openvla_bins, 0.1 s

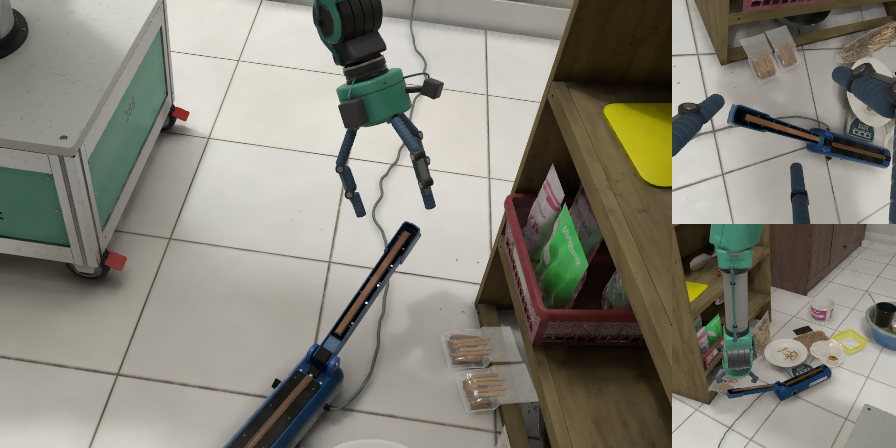R 108 -32 1172, 31 91 26, 40 12 -91, 128. Camera 1060, 8 -70 -71

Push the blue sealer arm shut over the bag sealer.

130 135 140 128 128 128 255
